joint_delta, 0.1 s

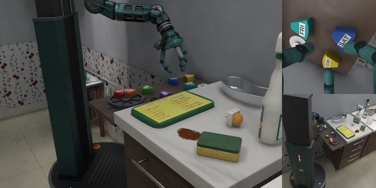R joints -1 -7 92 -45 -56 -98, 430 -66 37, 28 -3 -96, -47 87 -17, 54, tips 0 -35 153, 31 18 153, -31 18 153. Torso joints 811. Base. Camera 510 -1241 391, -19 91 -37, 98 19 -4

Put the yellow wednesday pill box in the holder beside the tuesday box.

R501578448649517235501t500500500i500500500m500500500 B500500500
